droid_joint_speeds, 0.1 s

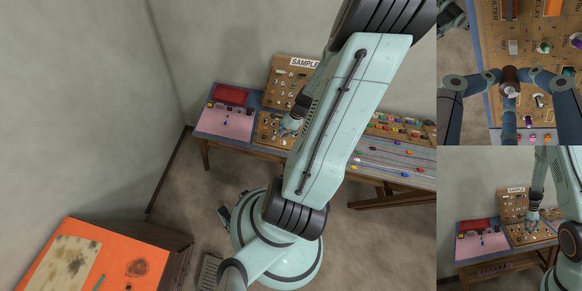R joints 55 28 123 17 26 7, 211 -337 87, 1 0 -100, 22 -98 0, 19, tips 0 -17 146, 16 9 146, -15 9 145. Torso joints 268. Base. Head -32 61. Camera 29 175 728, 41 -26 -87, -53 -85 0

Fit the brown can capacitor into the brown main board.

[0.20, 0.18, -0.02, 0.22, -0.16, 1.02, 0.97, 0.000, 0.000, 0.000, 0.000, 0.000, 0.000, 0.000, 0.000, 0.000, 0.000, 0.000, 0.000, 0.00, 0.00, 0.00]
